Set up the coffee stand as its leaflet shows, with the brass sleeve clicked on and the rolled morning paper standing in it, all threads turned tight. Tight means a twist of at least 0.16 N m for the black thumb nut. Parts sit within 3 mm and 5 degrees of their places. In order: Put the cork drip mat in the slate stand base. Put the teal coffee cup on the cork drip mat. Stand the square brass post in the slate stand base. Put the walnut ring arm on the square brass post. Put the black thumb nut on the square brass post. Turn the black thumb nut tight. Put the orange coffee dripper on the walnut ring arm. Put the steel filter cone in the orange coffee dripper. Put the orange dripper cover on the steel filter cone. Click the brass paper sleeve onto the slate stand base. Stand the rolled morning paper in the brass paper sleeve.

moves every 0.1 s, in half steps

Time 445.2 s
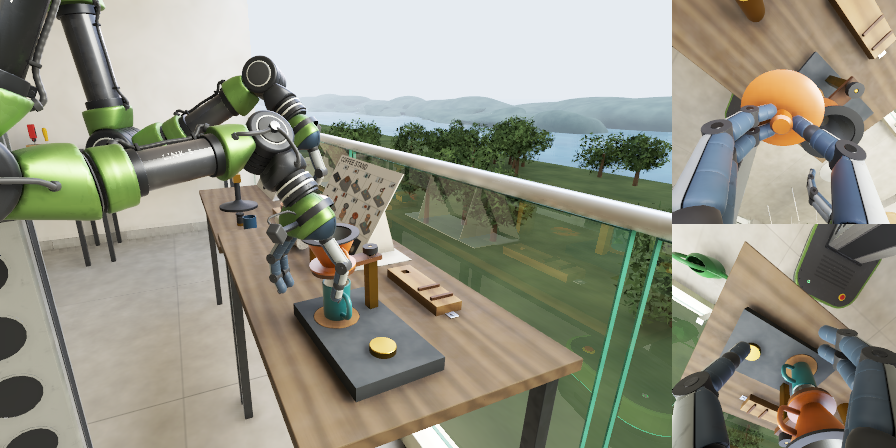C518 R487573392500600500410500543075t500453645i512546647m488546647e408517340 L482547451505600504586498450015t500516645i512484646m488485646e383528459

L565480382498512498500
L559492393498510498500
L547508412498508498500
L536520431500506498500
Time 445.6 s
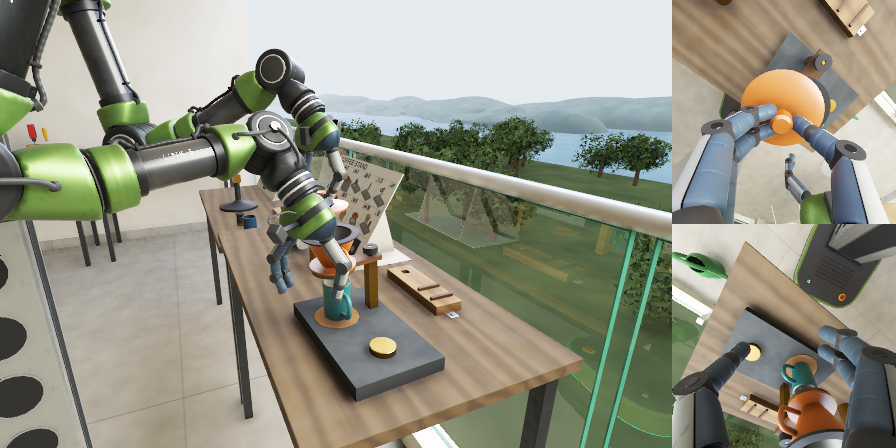C518 R487574392500600500410500543075t500453645i512546647m488546647e408517340 L491547435506600503583497445015t500516645i512484646m488485646e394526456

L524530454500504498500
L514532473
L505532486500502498500
L501526492
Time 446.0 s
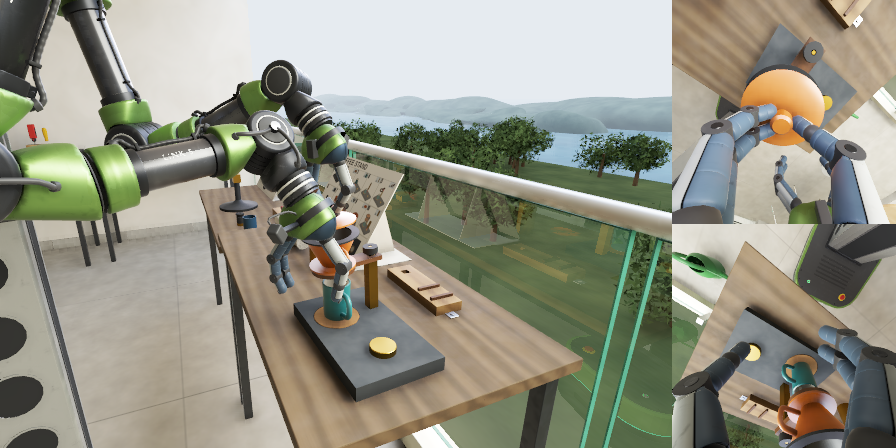C518 R487574392500600500410500543075t500453645i512546647m488546647e408517340 L494552431506600504583497444015t500516645i512484646m488485646e396525455

L498518496
hold
hold
hold
